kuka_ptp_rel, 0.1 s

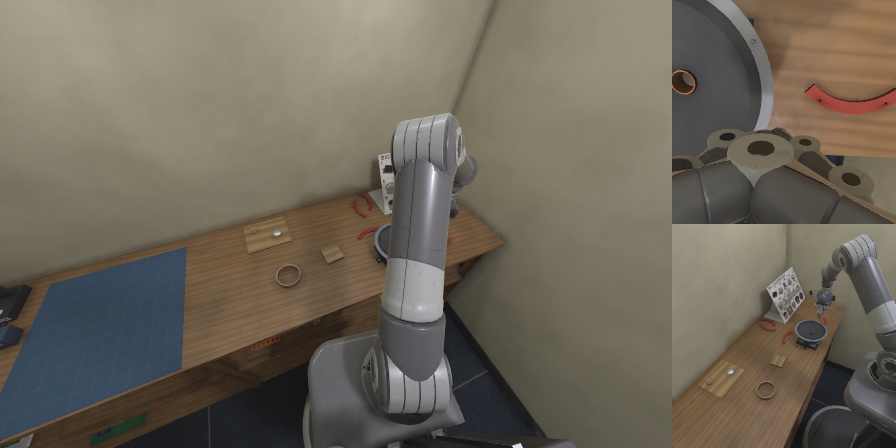R joints 12 41 -35 96 12 61 5, 517 -355 162, 0 0 -100, 17 -99 0, 0, tips 0 -17 170, 30 -49 56, 0 -4 179, -30 -50 53. Torso joints 818. Base. Camera 16 141 864, 64 -13 -75, -20 -98 0

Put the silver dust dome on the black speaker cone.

SET_thumb({thumb_x 0.0, thumb_y -22.6, thumb_z 1.0})
SET_middle({middle_x 0.0, middle_y -23.4, middle_z 49.9})
